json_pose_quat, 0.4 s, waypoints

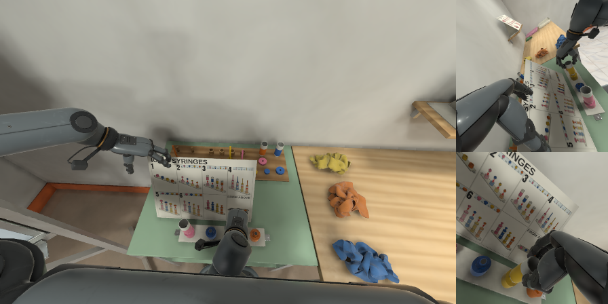R 290 -6 141, 0 -1 -100, 99 -16 1, 32, tips 16 22 123, 26 70 125, 6 70 124, -14 42 57. L 420 279 315, 0 0 -100, -34 94 0, 96, tips 17 12 122, 29 -106 123, 6 -107 125, -13 -40 66. Base. Camera 125 4 786, 61 3 -79, 5 -100 0
{"right": {"position": [0.290, -0.006, 0.141], "rotation": [0.004, 0.763, 0.647, 0.000], "gripper": 0.032, "thumb": [0.016, 0.022, 0.123], "index": [0.026, 0.070, 0.125], "middle": [0.006, 0.070, 0.124], "ring": [-0.014, 0.042, 0.057]}, "left": {"position": [0.420, 0.279, 0.315], "rotation": [0.000, -0.174, 0.985, -0.001], "gripper": 0.096, "thumb": [0.017, 0.012, 0.122], "index": [0.029, -0.106, 0.123], "middle": [0.006, -0.107, 0.125], "ring": [-0.013, -0.040, 0.066]}, "base": [0.000, 0.000, 0.000]}

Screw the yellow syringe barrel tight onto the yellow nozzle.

{"right": {"position": [0.291, -0.005, 0.140], "rotation": [0.003, 0.607, 0.795, -0.002], "gripper": 0.044, "thumb": [0.017, 0.016, 0.123], "index": [0.027, 0.077, 0.125], "middle": [0.006, 0.077, 0.124], "ring": [-0.014, 0.041, 0.061]}, "left": {"thumb": [0.017, 0.013, 0.122], "index": [0.029, -0.106, 0.124]}}
